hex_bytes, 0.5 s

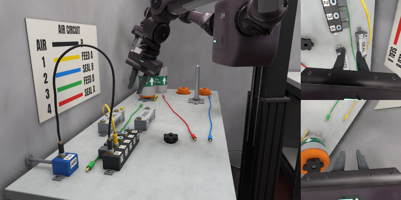R -82 63 1281, -44 89 -15, -75 -46 -48, 27. L -53 167 796, -34 91 21, -82 -40 41, 27. Base. Camera 356, 0 26 97, 100 1 0

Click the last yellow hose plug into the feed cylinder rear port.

7F97FB802800800800C0448FB40BDA874543728C04800800800
